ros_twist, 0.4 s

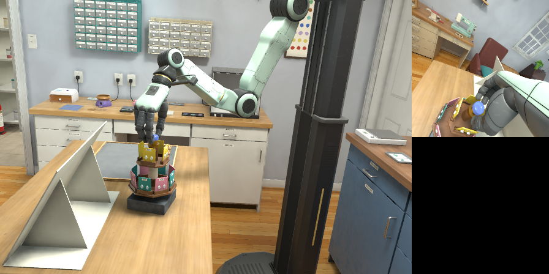R 590 255 247, 0 0 -100, 59 81 0, 39, tips 17 26 148, 31 85 150, 8 84 150, -13 48 75. Base. Camera 638 1330 601, -19 -93 -31, -98 18 6

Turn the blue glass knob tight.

twist: {linear: {x: -0.021, y: -0.009, z: 0.056}, angular: {x: 0.00, y: 0.00, z: -0.04}}
gripper: {position: 0.038}
thumb: {thumb_x: 0.000, thumb_y: 0.000, thumb_z: 0.000}
index: {index_x: 0.000, index_y: 0.000, index_z: 0.000}
middle: {middle_x: 0.000, middle_y: 0.003, middle_z: 0.000}
ring: {ring_x: 0.000, ring_y: 0.002, ring_z: 0.005}
cmd_vel: {linear: {x: 0.000, y: 0.000}, angular: {z: 0.000}}
